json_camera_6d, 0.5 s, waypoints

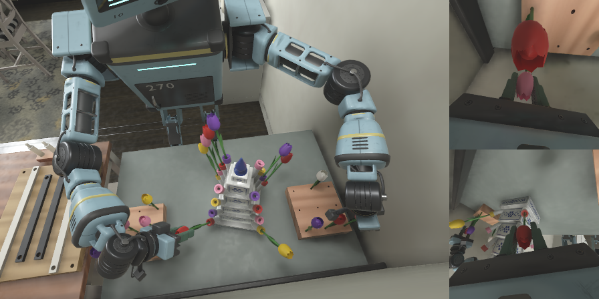R -116 246 647, 57 6 82, -81 -9 57, 27. L 433 212 672, 48 48 73, 5 -85 53, 27. Base. Camera 853, -3 -53 -85
{"right": {"position": [-0.116, 0.246, 0.647], "rotation": [-0.107, 0.994, 0.003, -0.813, -0.090, 0.575], "gripper": 0.027}, "left": {"position": [0.433, 0.212, 0.672], "rotation": [-0.873, 0.216, 0.437, 0.054, -0.848, 0.527], "gripper": 0.027}, "base": [0.000, 0.000, 0.000]}

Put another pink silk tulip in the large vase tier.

{"right": {"position": [-0.115, 0.246, 0.649], "rotation": [-0.108, 0.994, 0.004, -0.813, -0.090, 0.575], "gripper": 0.052}, "left": {"position": [0.433, 0.205, 0.661], "rotation": [-0.873, 0.215, 0.437, 0.055, -0.848, 0.527], "gripper": 0.026}, "base": [0.000, 0.000, 0.000]}
